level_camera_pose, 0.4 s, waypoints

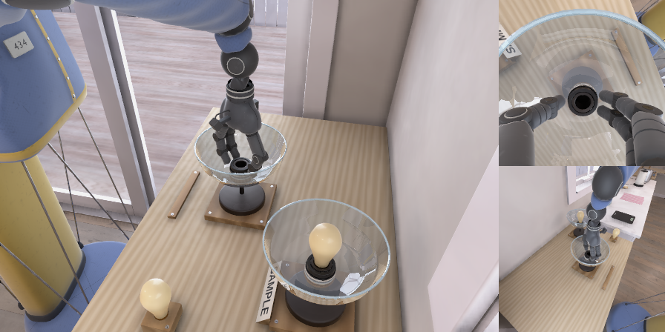R -26 566 720, -1 100 0, -67 -1 74, 57, tips 0 -41 177, 15 39 178, -15 39 178. Base. Camera 713, -1 63 78, 100 1 0
R493642430499600500433499574057t500500500i500500500m500500500 B500500500

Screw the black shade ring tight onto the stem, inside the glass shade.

R493642430499600500400499505057
